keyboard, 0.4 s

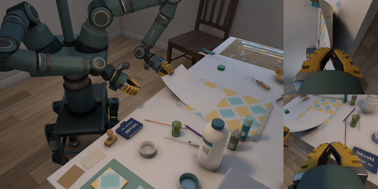R -28 608 843, 82 57 -5, -7 0 -100, 0. L 144 671 1072, 75 35 -56, -27 94 22, 0. Camera 731, 0 60 80, 100 1 0

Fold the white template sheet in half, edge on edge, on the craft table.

L> d34 r64 s37 i12 e7 j13
